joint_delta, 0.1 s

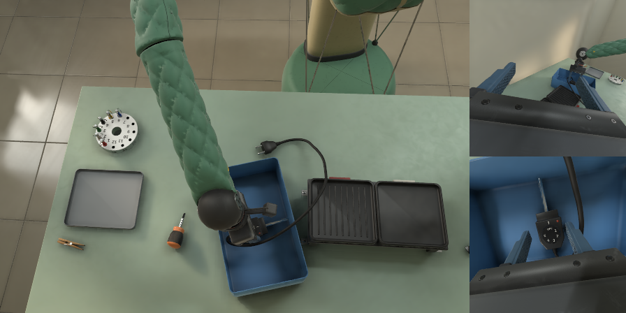R joints -51 128 30 84 -44 67 -93, 822 -528 57, -5 29 -96, 99 15 0, 63. L joints 62 25 -36 110 -112 49 -3, 820 -45 361, 49 -87 -7, -87 -48 -13, 110. Torso joints 496. Camera 1086 -546 1063, -41 0 -91, 13 99 -5

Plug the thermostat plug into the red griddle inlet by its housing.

R480497507499493486498501 L500501501501500500500500
